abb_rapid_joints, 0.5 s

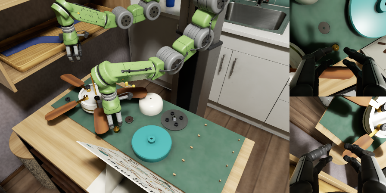R joints 4 5 71 43 105 165 41, 554 -229 174, 0 0 -100, 51 86 0, 31, tips 18 -24 147, 18 24 146, -18 23 146, -18 -23 146. L joints 0 16 44 50 124 142 15, 588 202 87, -1 0 -100, 32 95 0, 27, tips 19 22 146, 18 -21 147, -18 -19 146, -18 22 147. Torso joints 740. Base. Camera 813 759 786, -41 -59 -69, -81 59 -3
T_ROB_R: MoveAbsJ [3.9,5.3,70.7,42.5,104.7,165.1,41.5], vmax, fine, tool0;
T_ROB_R: g_MoveTo 31.2;
T_ROB_R: Set_thumb [18.5,-23.5,146.6];
T_ROB_R: Set_index [18.4,23.6,146.3];
T_ROB_R: Set_middle [-18.4,23.3,146.4];
T_ROB_R: Set_ring [-18.4,-23.1,146.3];
T_ROB_L: MoveAbsJ [0.3,15.6,43.9,50.4,124.1,142.4,15.0], vmax, fine, tool0;
T_ROB_L: g_MoveTo 27.4;
T_ROB_L: Set_thumb [18.8,22.0,146.1];
T_ROB_L: Set_index [18.4,-21.4,146.7];
T_ROB_L: Set_middle [-18.4,-18.8,145.8];
T_ROB_L: Set_ring [-18.4,22.0,146.8];
Set_torso [739.7];
Set_base [0.0,0.0,0.0];

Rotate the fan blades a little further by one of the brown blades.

T_ROB_R: MoveAbsJ [4.0,5.3,70.7,42.5,104.7,165.1,41.4], vmax, fine, tool0;
T_ROB_R: g_MoveTo 31.6;
T_ROB_R: Set_thumb [18.5,-23.7,146.7];
T_ROB_R: Set_index [18.4,23.5,146.2];
T_ROB_R: Set_middle [-18.4,23.6,146.5];
T_ROB_R: Set_ring [-18.4,-22.9,146.6];
T_ROB_L: MoveAbsJ [-0.3,22.3,38.8,46.7,127.3,138.1,14.1], vmax, fine, tool0;
T_ROB_L: g_MoveTo 27.9;
T_ROB_L: Set_thumb [18.8,22.2,146.2];
T_ROB_L: Set_index [18.4,-21.7,146.8];
T_ROB_L: Set_middle [-18.4,-25.6,148.0];
Set_base [0.1,-0.1,0.0];
